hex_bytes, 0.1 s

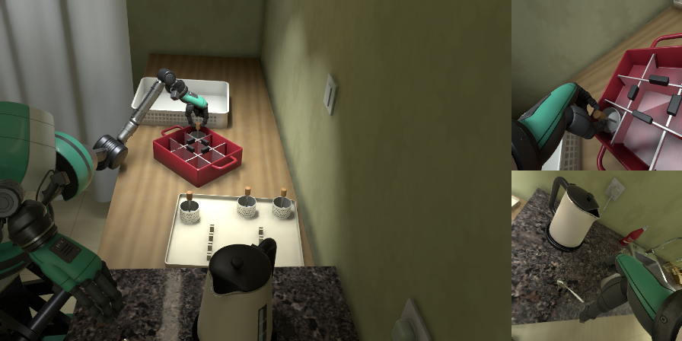R -239 650 529, -1 100 0, 96 0 -29, 96, tips 15 -12 123, 21 106 124, 4 106 125, -13 107 122, -28 104 102. L -149 858 1537, 4 100 2, -97 4 -24, 11, tips 15 -28 124, 15 -64 125, 7 -45 63, -10 -42 56, -22 -41 51. Base. Camera 960, 5 56 82, 100 -8 0

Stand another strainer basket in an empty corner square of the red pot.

800800800800800800000800800800800800800800800800800800800800800800800800800800800800CD18007EC80D80080080080081A810800800800800800800800800800
